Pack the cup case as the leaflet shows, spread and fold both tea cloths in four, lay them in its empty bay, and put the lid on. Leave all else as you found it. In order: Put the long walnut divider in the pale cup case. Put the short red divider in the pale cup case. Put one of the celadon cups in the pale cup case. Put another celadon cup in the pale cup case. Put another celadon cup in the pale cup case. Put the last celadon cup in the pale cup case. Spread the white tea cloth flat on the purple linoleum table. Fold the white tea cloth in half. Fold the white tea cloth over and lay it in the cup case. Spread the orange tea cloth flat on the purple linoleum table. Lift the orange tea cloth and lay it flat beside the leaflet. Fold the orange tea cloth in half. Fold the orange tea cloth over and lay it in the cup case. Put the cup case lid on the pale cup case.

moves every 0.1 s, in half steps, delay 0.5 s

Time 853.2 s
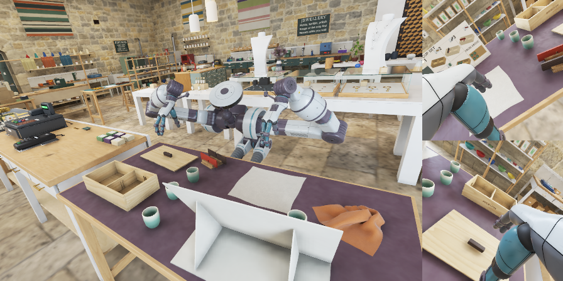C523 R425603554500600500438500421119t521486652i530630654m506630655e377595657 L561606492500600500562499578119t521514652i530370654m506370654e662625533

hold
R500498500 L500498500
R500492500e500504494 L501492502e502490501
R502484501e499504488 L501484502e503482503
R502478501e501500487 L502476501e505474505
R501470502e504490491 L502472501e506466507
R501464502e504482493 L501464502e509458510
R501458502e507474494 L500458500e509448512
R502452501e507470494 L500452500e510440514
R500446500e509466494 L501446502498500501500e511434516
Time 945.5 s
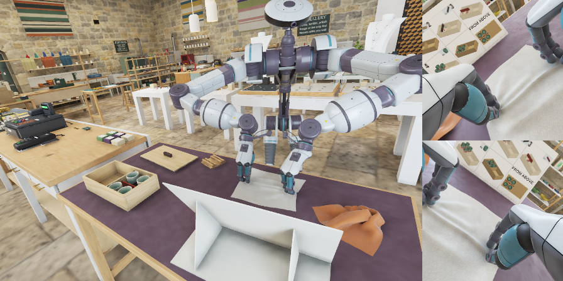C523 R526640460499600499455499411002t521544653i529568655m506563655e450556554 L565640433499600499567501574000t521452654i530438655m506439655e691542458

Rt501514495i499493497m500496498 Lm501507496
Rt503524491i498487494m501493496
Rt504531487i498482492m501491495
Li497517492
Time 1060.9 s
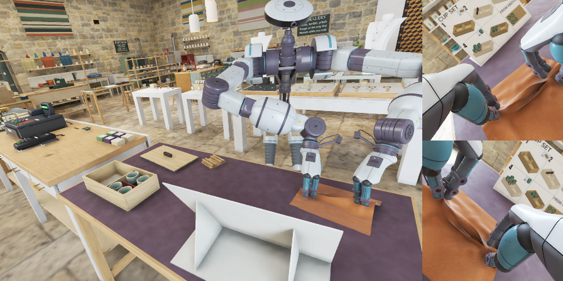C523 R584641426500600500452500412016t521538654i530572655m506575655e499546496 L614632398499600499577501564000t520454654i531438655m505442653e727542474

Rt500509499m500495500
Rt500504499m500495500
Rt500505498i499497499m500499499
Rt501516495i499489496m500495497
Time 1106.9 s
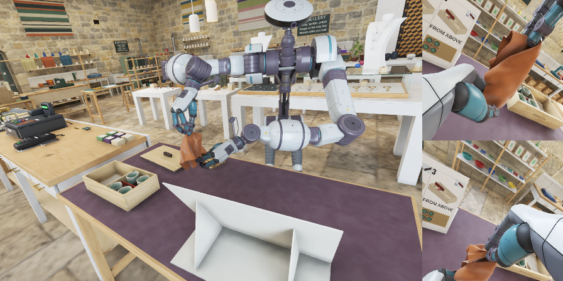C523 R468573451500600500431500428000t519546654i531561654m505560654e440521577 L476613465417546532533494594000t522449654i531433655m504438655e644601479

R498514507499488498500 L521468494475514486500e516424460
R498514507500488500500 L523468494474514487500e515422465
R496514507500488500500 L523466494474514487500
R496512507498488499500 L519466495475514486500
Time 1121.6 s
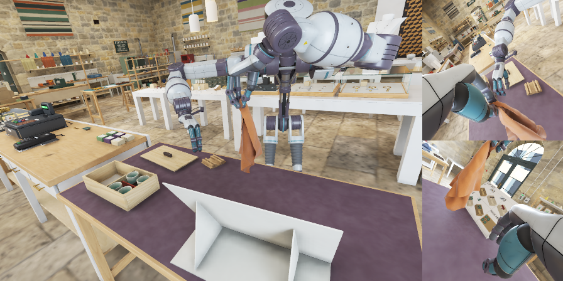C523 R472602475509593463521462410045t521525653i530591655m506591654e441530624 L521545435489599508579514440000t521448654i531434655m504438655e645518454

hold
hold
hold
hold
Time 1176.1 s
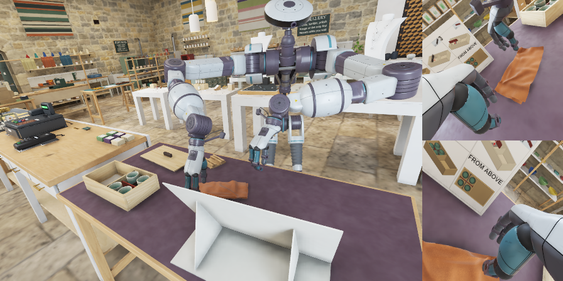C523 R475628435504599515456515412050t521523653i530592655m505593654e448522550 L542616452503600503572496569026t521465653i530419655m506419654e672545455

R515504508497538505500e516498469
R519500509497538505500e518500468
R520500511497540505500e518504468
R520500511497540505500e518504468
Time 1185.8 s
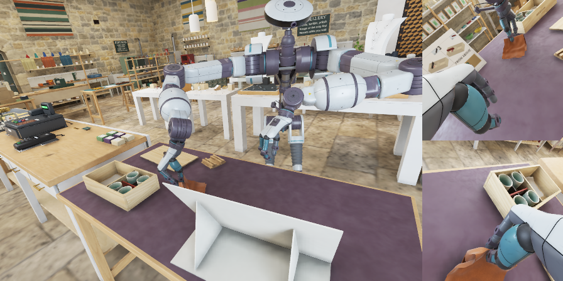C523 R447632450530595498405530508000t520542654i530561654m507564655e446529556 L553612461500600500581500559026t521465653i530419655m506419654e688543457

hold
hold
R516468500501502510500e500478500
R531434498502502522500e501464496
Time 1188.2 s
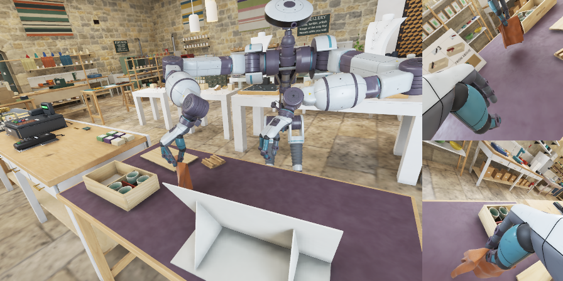C523 R450606450499600500401499488000t520542654i530561654m507565655e445518559 L553612461500600500581500559026t521465653i530419655m506419654e688543457

hold
hold
hold
hold
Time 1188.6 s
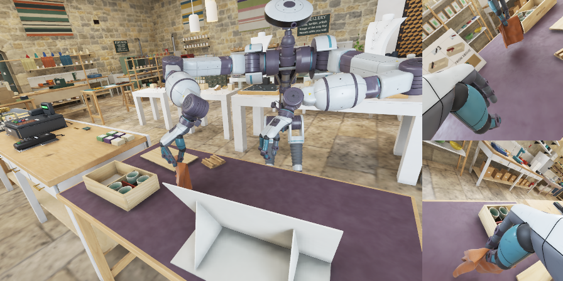C523 R450606450500600500401499488000t520542654i530561654m507565655e445518559 L553612461500600500581500559026t521465653i530419655m506419654e688543457

hold
hold
hold
hold
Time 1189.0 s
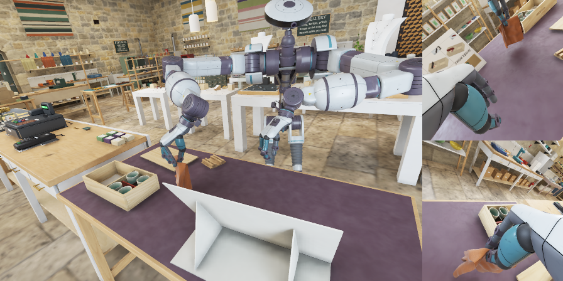C523 R450606450500600500401499488000t520542654i530561654m507565655e445518559 L553612461500600500581500559026t521465653i530419655m506419654e688543457

hold
R475470507501512502500
R450442516501526504500
R437426519499534504500
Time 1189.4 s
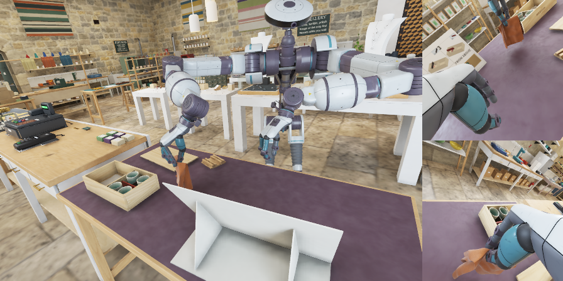C523 R450606450500600500401499488000t520542654i530561654m507565655e445518559 L553612461500600500581500559026t521465653i530419655m506419654e688543457

R434432522500534506500e501478504
R426444524502530506500e499480511
R419458528502524508500e496490516
R411478533504518507500e493500521
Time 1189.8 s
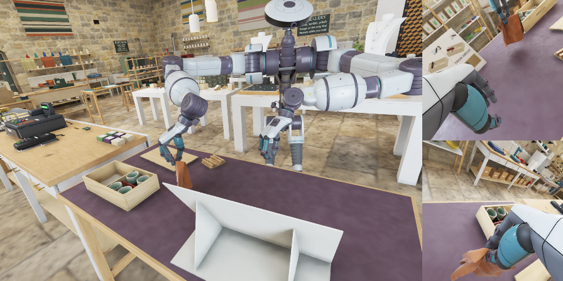C523 R447602451499600500400499493000t520542654i530561654m507565655e445518560 L553613461500600500581500559026t521465653i530419655m506419654e688543457

R410490535504514505500e492502525
R408498536502512506500e491502529
R408498536502510506500
R411500537502510506500
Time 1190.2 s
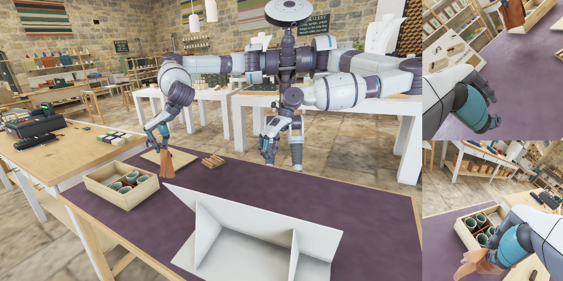C523 R432590456495600500401495516000t520542654i530561654m507565655e444514563 L553612461500600500581500559026t521465653i530419655m506419654e688543457

R410498535502510506500
R410500535502510506500e495502514
R410502535502510506500
R410500535502510508500
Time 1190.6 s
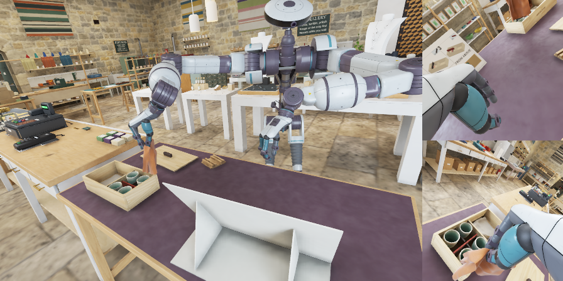C523 R414588464492600503404491525000t520543654i530561654m507565655e443514568 L553612461500600500581500559026t521465653i530419655m506419654e688543457

R410500535502512508500
R410500535500512506500e499504502
R410500535502510506500
R408498536502510506500
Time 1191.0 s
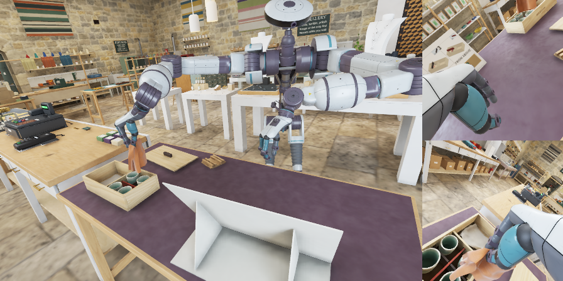C523 R395588472489599505406488532000t520543654i530561654m507565655e441516572 L553613461500600500581500559026t521465653i530419655m506419654e688543457

R410500535502510508500
R410500535500510508500e501506487
R410502535502510508500e505502480
R410500533502510506500e507504473
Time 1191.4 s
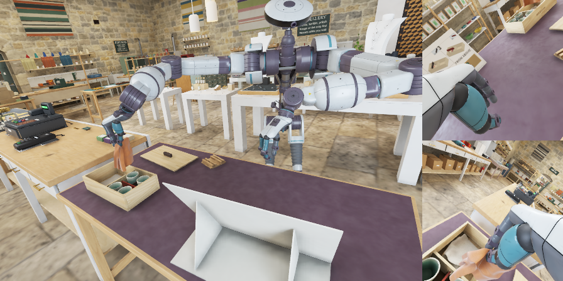C523 R377588479486599508409484539000t519543654i530561654m507565655e441517573 L553612461500600500581500559026t521465653i530419655m506419654e688543457

R411498533502510506500e509508466
R410500535500510508500
R411500533500510508500
R417518531502510506500
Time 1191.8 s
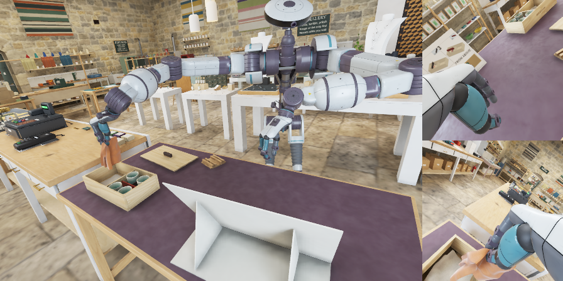C523 R358588487483598510413481545000t519543654i530561654m507565655e441518572 L553613461500600500581500559026t521465653i530419655m506419654e688543457

R428534524502508506500
R454556515
R481574505499502502500
R501580496498500499500
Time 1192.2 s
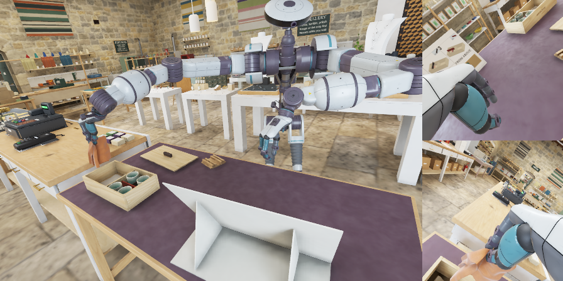C523 R340587495481597513417477551000t519543654i530561654m507565655e443520565 L553612461500600500581500559026t521465653i530419655m506419654e688543457

R516576489496500495500
R533560476493500489500
R545546469490500486500e494498510
R553536465487500483500e492490515
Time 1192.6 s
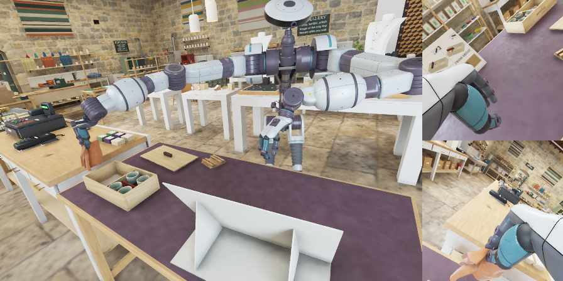C523 R328596500480597514420476555000t519543654i530561654m507565655e447529552 L553613461500600500581500559026t521465653i530419655m506419654e688543457

R555534464487500483500e493494512
R553532465486500481500e496498507
R551534465488500480500
R547532468489500482500
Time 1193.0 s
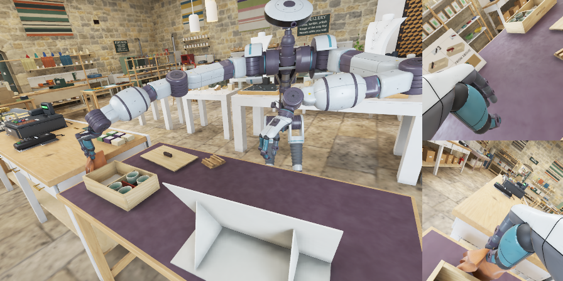C523 R332610497485598511419482556000t519542654i530561654m507565655e450537548 L553613461500600500581500559026t521465653i530419655m506419654e688543457

R547532466492500486500
R546534471493500489500
R544536471494500491500
R541534474496500493500
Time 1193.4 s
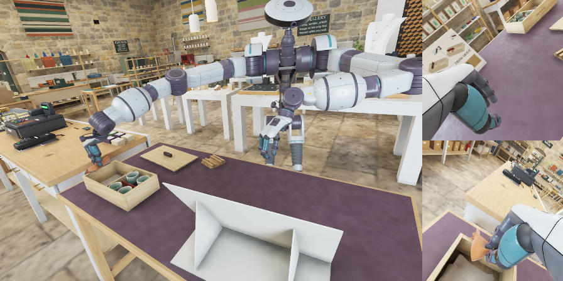C523 R343617489497600502418497557000t519542654i530561654m507565655e448536551 L553612462500600500581500559026t521465653i530419655m506419654e688543457

R539532475496500493500
R536528473496500495500
R535526476496500495500
R533524478
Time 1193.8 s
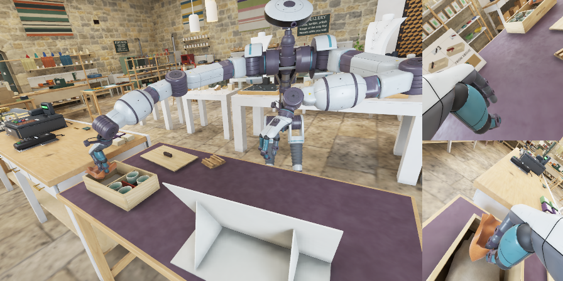C523 R353624482505600496418507557000t519542654i530560654m507565655e448537551 L553613461500600500581500559026t521465653i530419655m506419654e688543457

R530520481499500496500
R519512486
hold
hold
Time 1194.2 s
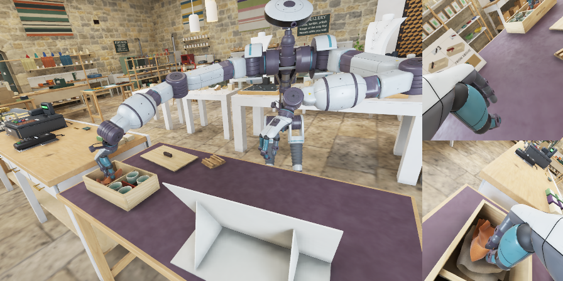C523 R361631477509599493418511557000t519542654i530560654m507565655e449540551 L553612461500600500581500559026t521465653i530419655m506419654e688543457

R499500502
hold
hold
hold
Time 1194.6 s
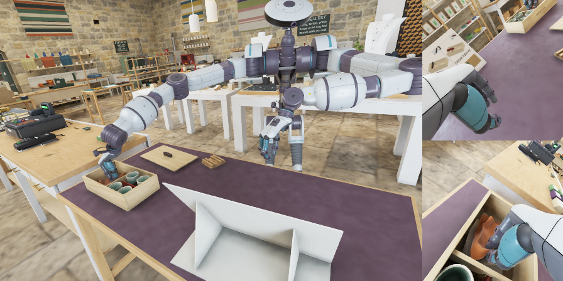C523 R366634473511599492419514557000t519542654i530560654m507565655e449541549 L553612461500600500581500559026t521465653i530419655m506419654e688543457

R498500501t505529490i498484493m499491495
R497500503t504520494i499493497m499495497
R497500503t502507498i499507500m499504498
R497500503t502507499i499507500m500503499
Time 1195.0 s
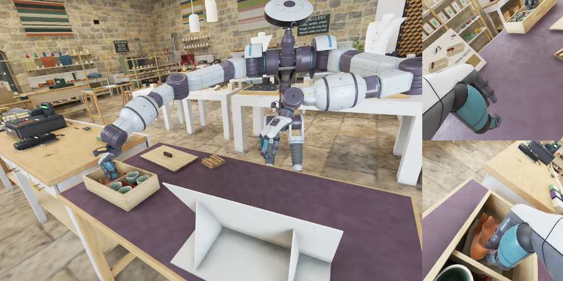C523 R366634473511599492419514557000t519542654i530560654m507565655e449541549 L553612461500600500581500559026t521465653i530419655m506419654e688543457

R497500503t502502500i499512501m500506500
R497500503t502502500i499506499e500492500
R495500504t502497500i498507499m501506500
R496496501t501493500i499505499m500507500
R498478501t500490500i500507500m500509500
